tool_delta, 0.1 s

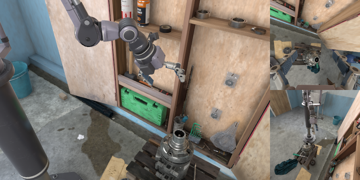R 106 394 536, 53 83 18, 81 -43 -40, 106. Camera 1197, 0 63 78, 100 0 0

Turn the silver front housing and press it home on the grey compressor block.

R461524529494493498500
